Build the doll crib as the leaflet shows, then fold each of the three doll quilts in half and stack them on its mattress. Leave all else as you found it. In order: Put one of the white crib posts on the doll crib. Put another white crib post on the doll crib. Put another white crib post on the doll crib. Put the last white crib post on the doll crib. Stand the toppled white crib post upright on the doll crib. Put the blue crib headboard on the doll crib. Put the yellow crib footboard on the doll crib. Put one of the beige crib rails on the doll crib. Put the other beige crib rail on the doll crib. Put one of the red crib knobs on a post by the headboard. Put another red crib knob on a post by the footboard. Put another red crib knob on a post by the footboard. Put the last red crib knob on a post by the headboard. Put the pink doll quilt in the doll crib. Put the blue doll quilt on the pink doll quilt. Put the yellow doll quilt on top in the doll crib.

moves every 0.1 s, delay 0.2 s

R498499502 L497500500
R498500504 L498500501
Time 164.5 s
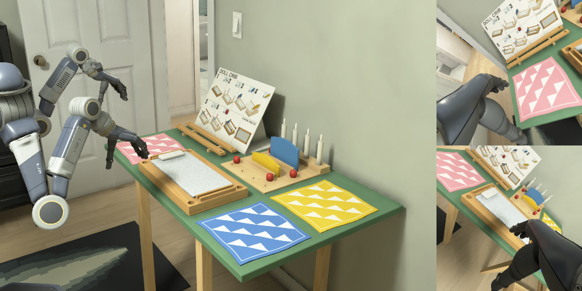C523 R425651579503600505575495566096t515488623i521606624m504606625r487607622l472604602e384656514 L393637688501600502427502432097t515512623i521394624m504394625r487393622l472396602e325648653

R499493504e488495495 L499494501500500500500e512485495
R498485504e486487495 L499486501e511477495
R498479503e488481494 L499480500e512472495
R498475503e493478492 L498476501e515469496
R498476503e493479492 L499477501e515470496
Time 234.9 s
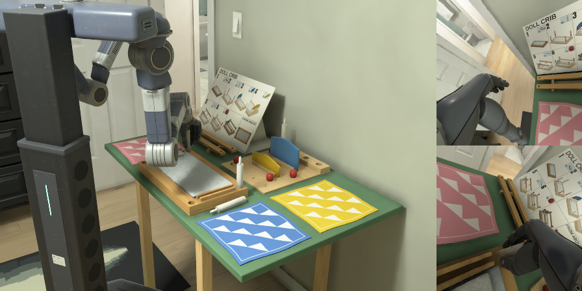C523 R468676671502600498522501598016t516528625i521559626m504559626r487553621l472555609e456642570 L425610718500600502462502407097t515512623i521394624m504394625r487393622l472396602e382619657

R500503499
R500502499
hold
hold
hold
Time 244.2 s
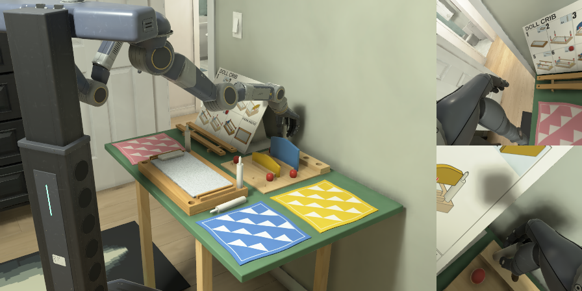C523 R567674688500600500566500575017t515528625i522561626m504560626r487562621l472559610e500610609 L426610718500600502462502407097t515512623i521394624m504394625r487393622l472396602e382620657

hold
Ri500493498m500496499
hold
Ri500492498
Rm501495498
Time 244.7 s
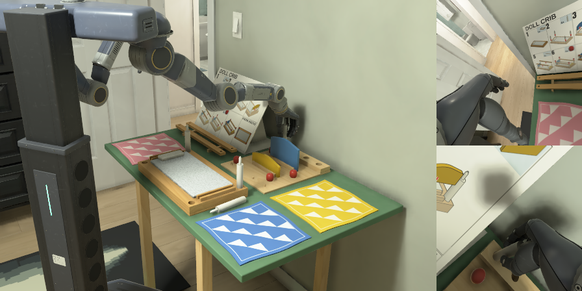C523 R567674688500600500566500575015t515531624i521561626m504561626r487554621l472556609e500610609 L426610718500600502462502407097t515512623i521394624m504394625r487393622l472396602e382620657

Rt501512497
hold
Ri499492497m500495498
Rt501513496
hold
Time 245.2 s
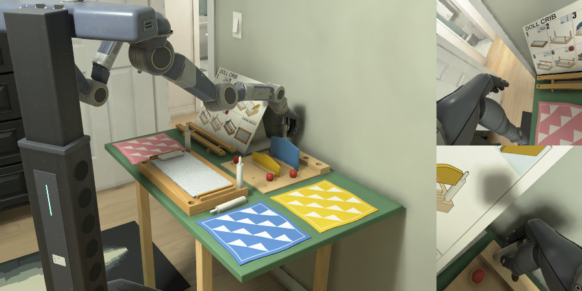C523 R567674688500600500566500575015t515531624i522561626m504561626r487554621l472556609e500610609 L426610718500600502462502407097t515512623i521394624m504394625r487393622l472396602e382620657

Ri499491497
Rt501514496
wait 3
Rt502515496
hold
hold
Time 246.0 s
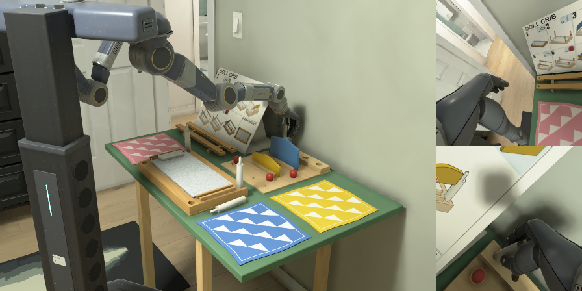C523 R567674688500600500566500575014t515531624i521561625m504561626r487554621l472556609e500610609 L426610718500600502462502407097t515512623i521394624m504394625r487393622l472396602e382620657

R499497498
R499494498
R498492499
R498490499
R498489499
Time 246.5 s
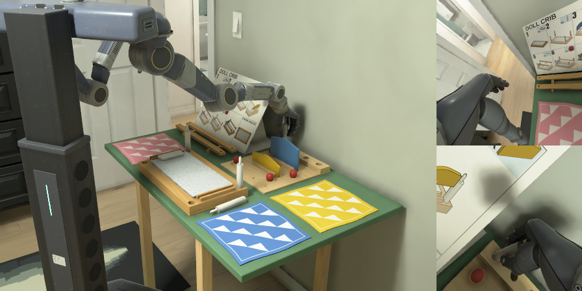C523 R567673688500600500566500575014t515532624i521561625m504561626r487554621l472556609e500610609 L426610718500600502462502407097t515512623i521394624m504394625r487393622l472396602e382620657

R498489499
R498490499
R499490499
R499490499
R498490499
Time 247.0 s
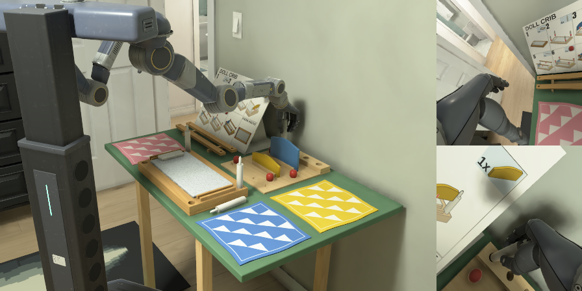C523 R567668688500600500566500575014t515532624i521561625m504561626r487554621l472556609e500611608 L426610718500600502462502407097t515512623i521394624m504394625r487393622l472396602e382620657

R498493499
hold
Rt501514495m500494498
hold
hold
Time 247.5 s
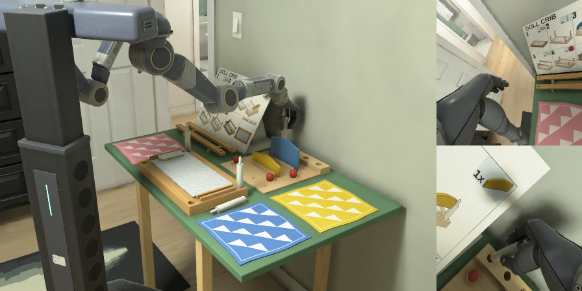C523 R567665688500600500566500575014t515532624i521561625m504561626r487554621l472556609e501611607 L426610718500600502462502407097t515512623i521394624m504394625r487393622l472396602e382620657

R498493499
R499487499
R499481498
R499475498e506494498
R498468498
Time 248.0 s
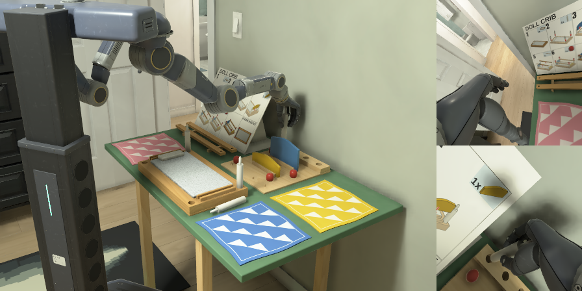C523 R567661688500600500566500575014t515532624i521561625m503560626r487554621l472556609e501611607 L426610718500600502462502407097t515512623i521394624m504394625r487393622l472396602e382620657

R496464497
R489466491500499500500
R480470484500498500500
R472482478499496500500
R467492475499495500500t500514496i500490497
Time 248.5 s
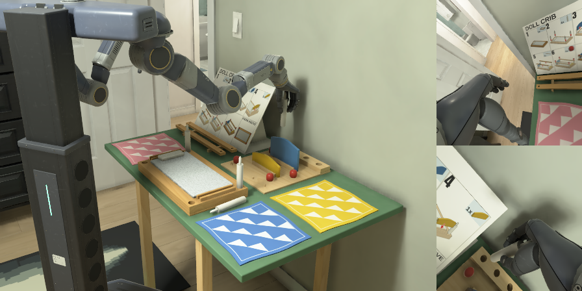C523 R564644685500600501566499575014t515532624i521561625m503560626r487554621l472556609e503611604 L426610718500600502462502407097t515512623i521394624m504394625r487393622l472396602e382619657

R465498475500496501500
R465500475500496501500
R465501475499495500500
R464501476499495500500
R463501478499496501500
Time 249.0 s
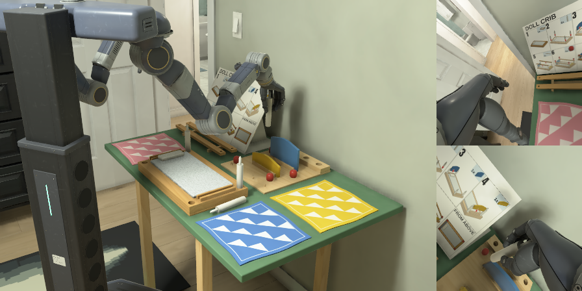C523 R546641672500600501560499580014t514531624i522560625m503560626r487554621l472556609e495624593 L426610718500600502462502407097t515512623i521394624m504394625r487393622l472396602e382619657

R462501479499495501500e482515483
R461502482500493500500
R460502485500492500500
R459503487500491501500
R459503489500491501500
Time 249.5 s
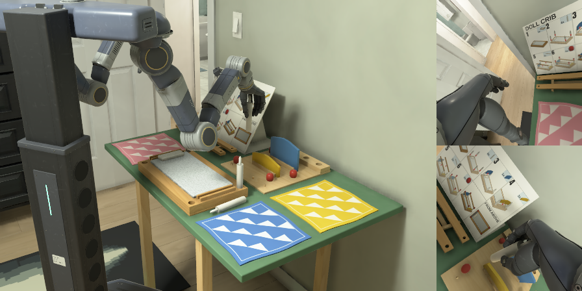C523 R526642661501600500551499586014t514531624i522560625m503560626r487554621l472556609e484634583 L426610718500600502462502407097t515512623i521394624m504394625r487393622l472396602e382619657

R458503491500491500500
R458503492500491500500
R458503492500491500500
R458503493500491500500
R459503493500491500500
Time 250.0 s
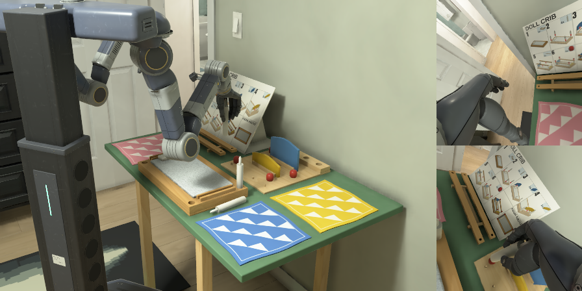C523 R503644656501600501536499593014t514531624i522560625m503560626r487554621l472556609e470639576 L426610718500600502462502407097t515512623i521394624m504394625r487393622l472396602e382619657

R459503492500491501500
R459503492500492501500
R458503492500491500500
R459503492500491500500t502515496m501494497
R459504492500491500500
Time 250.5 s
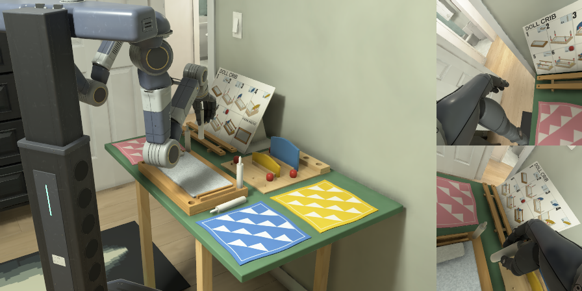C523 R480646652500600501519499598014t514531624i522560625m503560626r487554621l472556609e455642570 L426610718500600502462502407097t515512623i521394624m504394625r487393622l472396602e382619657

R459504492500491500500
R459503492500491500500
R459503492500492500500
R459503492500492500500e483495485
R459503492500491500500
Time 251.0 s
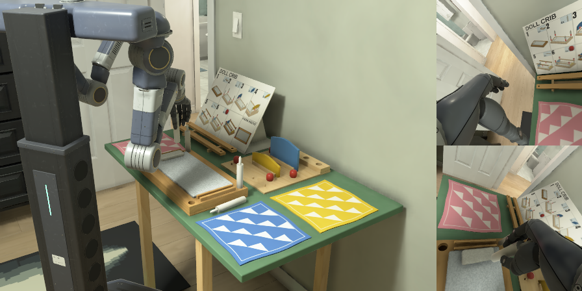C523 R458648648501600501502499600014t515531624i522560625m504560625r487554621l472556609e443640561 L425610718500600502462502407097t515512623i521394624m504394625r487393622l472396602e382619657

R460505492500491501500
R461510494500491501500
R464517495500491500500
R473522497
R483524499501498500500
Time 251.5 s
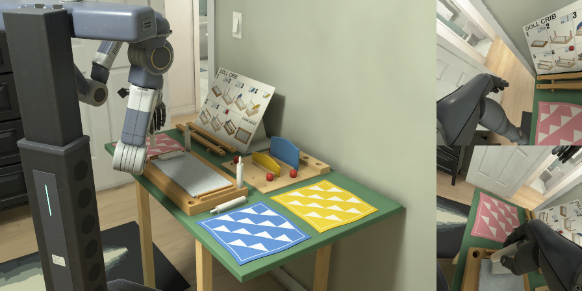C523 R435652645500600501485499599014t515531624i522560625m504560625r487554621l472556609e435637552 L425610718500600502462502407097t515512623i521394624m504394625r487393622l472396602e382619657

R490522500
R495517500
R498511500
R499506500
hold
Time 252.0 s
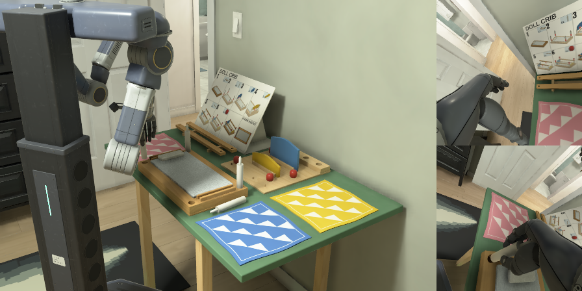C523 R428663645500600502482498598014t515531624i522560625m504560625r487554621l472556609e431634545 L425610718500600502462502407097t515512623i521394624m504394625r487393622l472396602e382619657

R499500499
Rt503515496i498490497
hold
hold
hold
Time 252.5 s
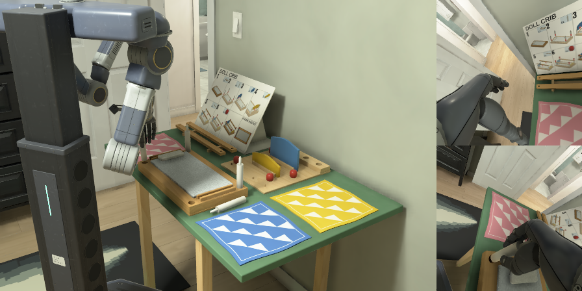C523 R428664645500600502482498598014t516531624i521561626m504560625r487554621l472556609e430633544 L425610718500600502462502407097t515512623i521394624m504394625r487393622l472396602e382619657

R501500499
R502500499
R501500499
Rt500515495m501495498
hold
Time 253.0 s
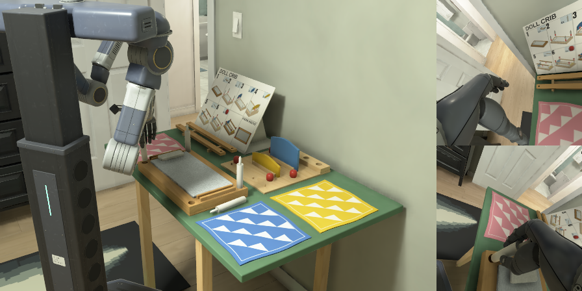C523 R428664645500600502482498598014t516531625i521561626m504560625r487554621l472556609e430633544 L425610718500600502462502407097t515512623i521394624m504394625r487393622l472396602e382619657

hold
R500501500
R500502500499500502500
R501503500499500503500
R501503500499500503500
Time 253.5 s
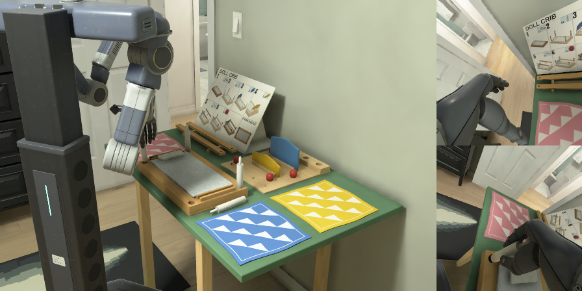C523 R428665645500600502482498598014t516531624i521561626m504560625r487554621l472556609e430633544 L425610718500600502462502407097t515512623i521394624m504394625r487393622l472396602e382619657

R500503500
R500503500
R500504499
R500504499
R499504499
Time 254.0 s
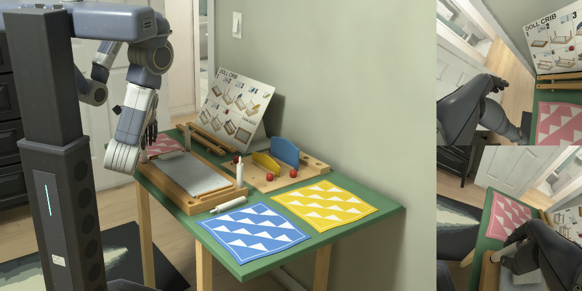C523 R429667646496600500482499598014t516531624i521561626m504560625r487554621l472556609e431634545 L425610718500600502462502407097t515512623i521394624m504394625r487393622l472396602e382619657

R500504499
R500504499
R499504499
R499504499
R500504499
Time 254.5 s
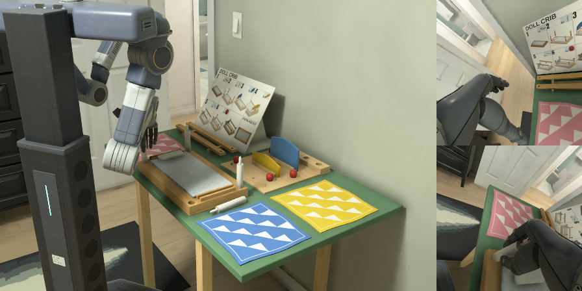C523 R429669645496600500482499598014t516531624i521561626m504560625r487554621l472556609e430634545 L425610718500600502462502407097t515512623i521394624m504394625r487393622l472396602e382619657

R500504499
R500504499
R500504499
R500504499
R500504499
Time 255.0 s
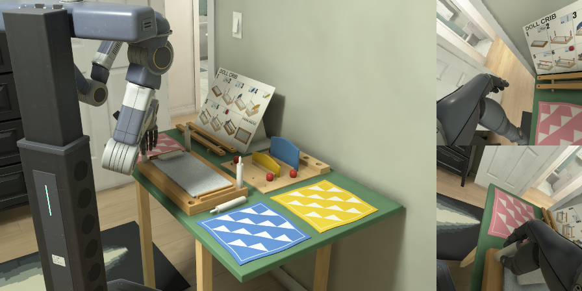C523 R429672645496600500482499598014t516531624i521561626m504560625r487554621l472556609e430633544 L425610718500600502462502407097t515512623i521394624m504394625r487393622l472396602e382619657

R500504500
R500504500t500514495m500495498
R500504499e496499501
R500505499
R500499499
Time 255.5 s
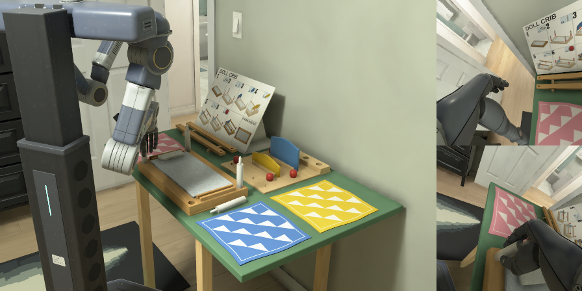C523 R429674646496600501482499598014t516531624i521560626m504560625r487554621l472556609e430633544 L425610718500600502462502407097t515512623i521394624m504394625r487393622l472396602e382619657

R500499499
hold
hold
hold
hold
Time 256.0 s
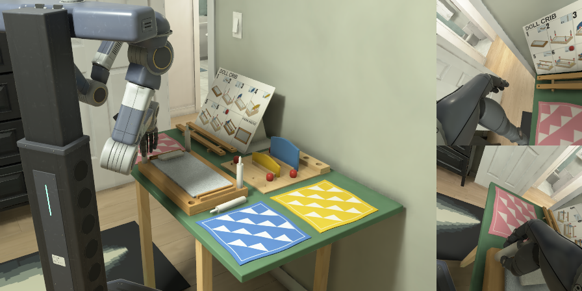C523 R429674646496600500482499598014t515531624i521560626m504560625r487554621l472556609e429633544 L425610718500600502462502407097t515512623i521394624m504394625r487393622l472396602e382619657

Rt500511497i500493497m500497498
Rt500504499i500497499m500499499
R500500499t500499500i500501500m500501500r500501500l500501500
Rt500498500i500502500m500502500r500503500l500503500
Rt500497500i500503500m500503500r500504500l500504500
Rt500496500i500504500m500504500r500505500l500505500
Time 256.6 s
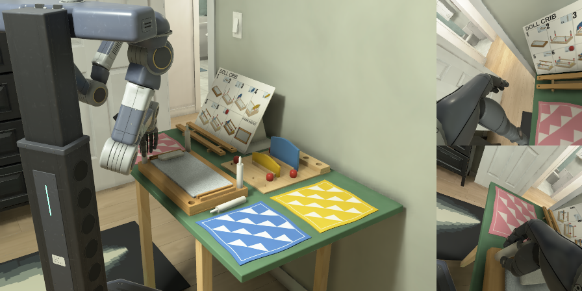C523 R429674645496600500482499598017t515529624i521561626m504561625r487555621l472557609e429633544 L425610718500600502462502407097t515512623i521394624m504394625r487393622l472396602e382619657

Rt500489500i500513500m500512500r500513500l500517500
Rt500489500i500514500m500514500r500518500
Ri500510500l500512500
Rt500497500r500509500l500507499
hold
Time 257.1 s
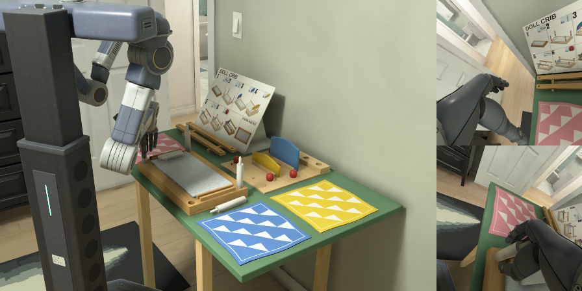C523 R429674645496600500482499598042t515518624i521576626m504575625r487572621l472574610e429633544 L425610718500600502462502407097t515512623i521394624m504394625r487393622l472396602e382619657

hold
hold
hold
R500494499
R500488499
R500482499
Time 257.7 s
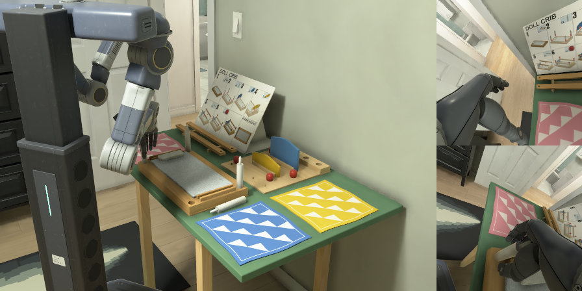C523 R429674645496600500482499598046t515516624i521577626m504578625r487578621l472580609e429633544 L425610718500600502462502407097t515512623i521394624m504394625r487393622l472396602e382619657

R500477499
R500471500
R500467500
R500466499
R500467499
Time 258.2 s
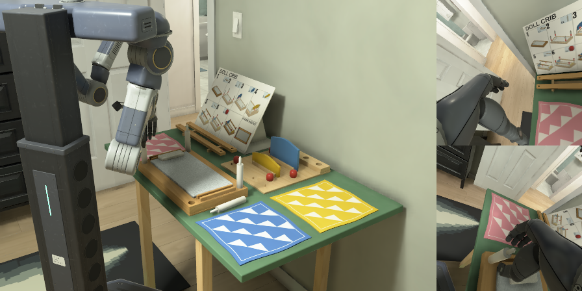C523 R429661646496600500482499598046t515516624i521577626m504578625r487578621l472580609e431635546 L425610718500600502462502407097t515512623i521394624m504394625r487393622l472396602e382619657

R499473500
R499480499
R500489499
R500496499
hold
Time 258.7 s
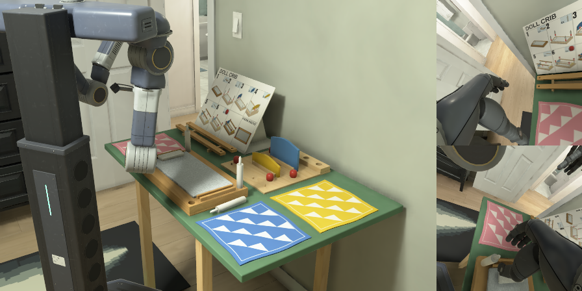C523 R429647646496600500482499598046t515516624i521577626m504578625r487578621l472580609e442640557 L425610718500600502462502407097t515512623i521394624m504394625r487393622l472396602e382619657

hold
B499500499
B494500492
B485500478
R499499497500500500500 B475500462
B466501449
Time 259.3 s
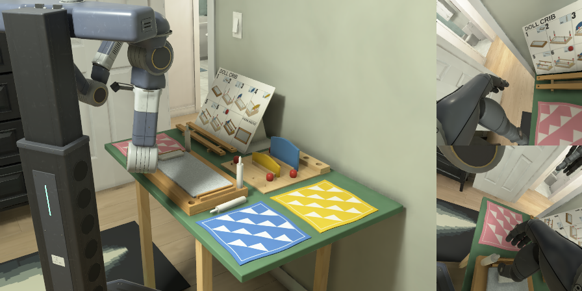C523 R429646645496600500483499598046t515516624i521577626m504578625r487578621l472580609e442640556 L426611717500600502462502408097t515512623i521394624m504394625r487393622l472396602e383619656

B459501440
B455501434
B454502433
B456502435
B460502441
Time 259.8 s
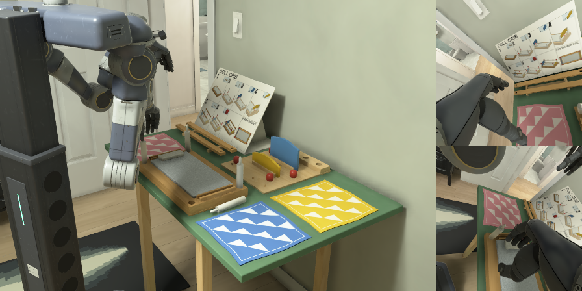C523 R434646618496600501503499600046t515516624i521577626m504578625r487578621l472580609e429640530 L446610690501600502444502417097t515512623i521394624m504394625r487393622l472396602e391620640

B467501450
R500500501 B476501463
B486500478
hold
hold
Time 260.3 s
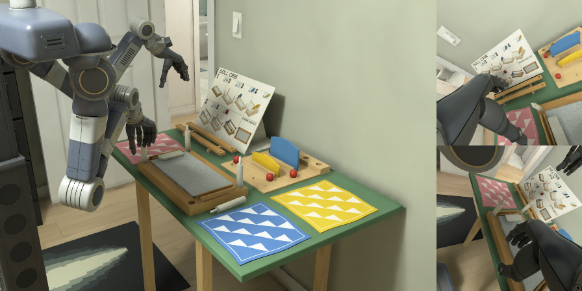C523 R433646591497600502524499597046t515516624i521577626m504578625r487578621l472580609e411640506 L460610659501600502428502431097t515512623i521394624m504394625r487393622l472396602e396619621

hold
hold
hold
hold
hold
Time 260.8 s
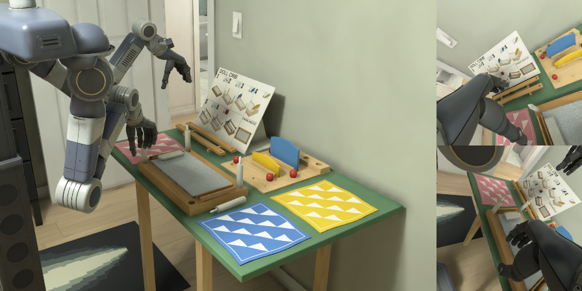C523 R434646591496600501525500597046t515516624i521577626m504578625r487578621l472580609e410640505 L461611658501600502427502432097t515512623i521394624m504394625r487393622l472396602e396619620

hold
hold
hold
R504500497500498499500t500505500i500495500m500495500r500495500l500495500
R511500495500496499500
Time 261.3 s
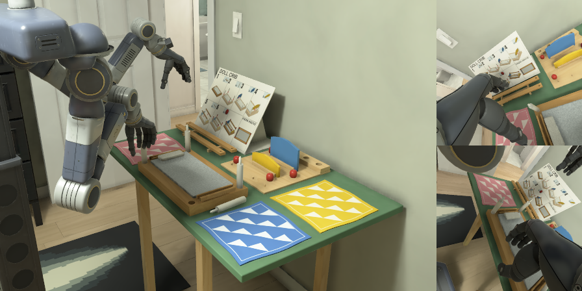C523 R433646590496600502525499597046t515516624i521577626m504578625r487578621l472580609e410640505 L461610657501600502427502432097t515512623i521394624m504394625r487393622l472396602e396619620

R518500493501493498500t500501500i500499500m501500500
R524501491501491498500t501505500i500497500m501500500
R529502489500489497500t500501500i500499500m500499500
R533502488500488497500t500504500i500496500
R536501487501487497500t500499500i500500499
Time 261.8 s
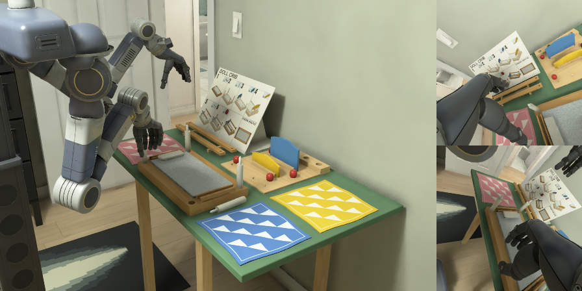C523 R441647588499600502515498599039t515520624i521574626m504575625r487573621l472575609e409640506 L461610657501600502427502432097t515512623i521394624m504394625r487393622l472396602e396619620

R536502487501487496500i500501500m500499500
R535502487500487496500
R535501487500487496500
R536501487501487496500
R535502487501487496500
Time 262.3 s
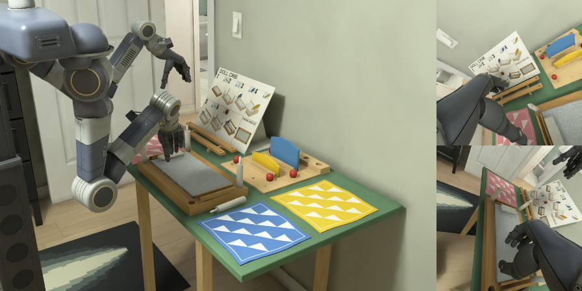C523 R461648581505600503490497599036t515522624i521572626m504572625r487573621l472575609e420642510 L461610657501600502427502432097t515512623i521394624m504394625r487393622l472396602e396619620

R535502487500487496500
R535502487500487496500
R535505487500486497500
R533509488501486496500
R530514490501487496500e523493494
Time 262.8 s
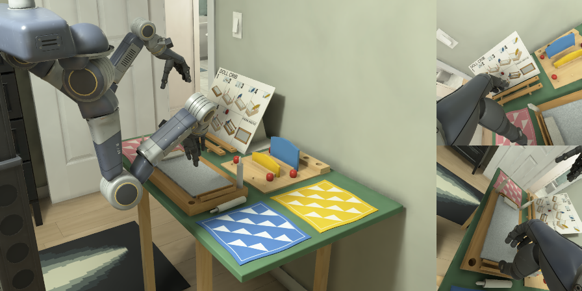C523 R482649574511599506465498594036t515521624i521573626m504572625r487573621l472575609e437640510 L461610657501600502427502432097t515512623i521394624m504394625r487393622l472396602e396619620

R526520492500489497500
R522526494501493497500
R517531497501497497500
R511532499501499498500
R506530500501499499500
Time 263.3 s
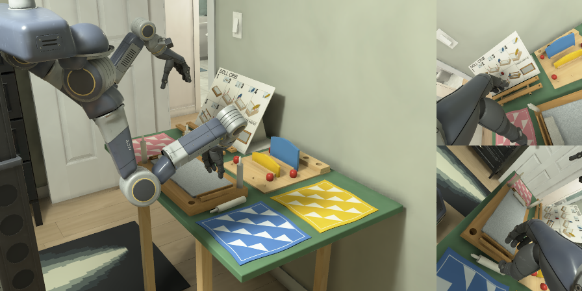C523 R498659569515598510445499584036t515521624i521573626m504572625r487573621l472575609e448637508 L461610657501600502427502432097t515512623i521394624m504394625r487393622l472396602e396619620

R504524501500499499500
R503518501500499499500
R501511500
R500506500
R500502500500500499500
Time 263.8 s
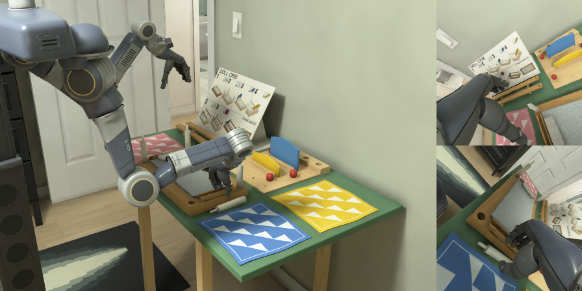C523 R503674569516598512443500582036t515521624i521573626m504572625r487573621l472575609e447637508 L461610657501600502427502432097t515512623i521394624m504394625r487393622l472396602e396619620

R499499500
hold
hold
hold
hold
